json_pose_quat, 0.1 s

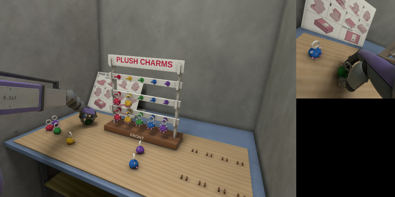R 734 303 32, 11 19 -97, 94 -35 4, 31, tips 15 24 121, 24 70 123, 7 69 123, -8 29 71, -17 30 62. Base. Camera 16 -500 515, 84 46 -30, 49 -87 4
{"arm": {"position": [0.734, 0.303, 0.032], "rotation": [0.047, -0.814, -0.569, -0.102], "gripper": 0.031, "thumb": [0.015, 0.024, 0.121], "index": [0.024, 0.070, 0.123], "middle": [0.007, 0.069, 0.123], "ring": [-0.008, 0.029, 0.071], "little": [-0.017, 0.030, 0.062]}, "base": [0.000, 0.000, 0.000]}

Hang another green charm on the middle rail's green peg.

{"arm": {"position": [0.734, 0.303, 0.034], "rotation": [0.040, -0.846, -0.522, -0.104], "gripper": 0.016, "thumb": [0.016, 0.034, 0.119], "index": [0.023, 0.065, 0.122], "middle": [0.006, 0.064, 0.121], "ring": [-0.008, 0.029, 0.068], "little": [-0.016, 0.030, 0.059]}}
